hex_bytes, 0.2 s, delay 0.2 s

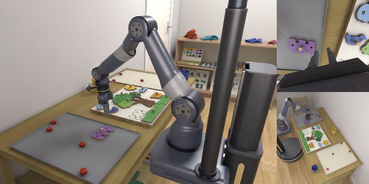R -167 542 1001, 10 99 0, 2 0 100, 29. Base. Camera 1449, 0 39 92, 100 -1 0

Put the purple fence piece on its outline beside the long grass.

83069E8A1806863840BC4800800800
